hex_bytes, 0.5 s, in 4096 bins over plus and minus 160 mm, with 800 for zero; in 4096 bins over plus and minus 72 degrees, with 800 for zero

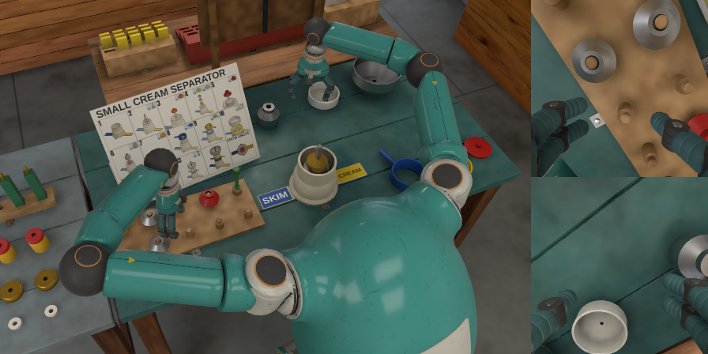R 154 1050 1098, 0 100 0, -99 0 16, 80, tips 0 -49 145, 12 48 146, -12 48 147. L -212 1087 670, 1 100 0, 17 0 99, 58, tips 0 38 146, 12 -37 146, -12 -36 147. Base. Camera 1174, 1 80 60, 100 -2 0

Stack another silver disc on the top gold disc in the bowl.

8008008008008008005CE8008008008008008008008008009CE6A58A68008008008A7800800800800800800800800800800800800
